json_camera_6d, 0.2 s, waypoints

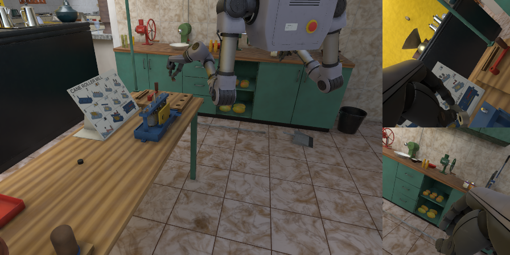R 584 -453 1515, -24 64 73, 18 -70 69, 14, tips 15 32 124, 22 61 125, 5 61 125, -11 40 66, -27 38 60. L -114 -297 1307, -44 81 39, 75 57 -34, 1, tips 15 -34 124, 21 -54 126, 5 -45 63, -12 -43 56, -28 -40 51. Base. Camera 645, 1 -88 -48
{"right": {"position": [0.584, -0.453, 1.515], "rotation": [-0.953, -0.299, -0.052, 0.184, -0.704, 0.686], "gripper": 0.014, "thumb": [0.015, 0.032, 0.124], "index": [0.022, 0.061, 0.125], "middle": [0.005, 0.061, 0.125], "ring": [-0.011, 0.040, 0.066], "little": [-0.027, 0.038, 0.060]}, "left": {"position": [-0.114, -0.297, 1.307], "rotation": [0.499, -0.144, 0.855, 0.748, 0.570, -0.340], "gripper": 0.001, "thumb": [0.015, -0.034, 0.124], "index": [0.021, -0.054, 0.126], "middle": [0.005, -0.045, 0.063], "ring": [-0.012, -0.043, 0.056], "little": [-0.028, -0.040, 0.051]}, "base": [0.000, 0.000, 0.000]}

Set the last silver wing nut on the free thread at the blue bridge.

{"right": {"position": [0.583, -0.453, 1.515], "rotation": [-0.953, -0.299, -0.052, 0.184, -0.704, 0.686], "gripper": 0.014, "thumb": [0.015, 0.032, 0.124], "index": [0.022, 0.061, 0.125], "middle": [0.005, 0.061, 0.125], "ring": [-0.011, 0.040, 0.066], "little": [-0.027, 0.038, 0.059]}, "left": {"position": [-0.125, -0.288, 1.325], "rotation": [0.540, 0.009, 0.842, 0.683, 0.581, -0.444], "gripper": 0.000, "thumb": [0.019, -0.051, 0.118], "index": [0.020, -0.038, 0.118], "middle": [0.005, -0.045, 0.063], "ring": [-0.012, -0.043, 0.056], "little": [-0.028, -0.040, 0.051]}, "base": [0.000, 0.000, 0.000]}
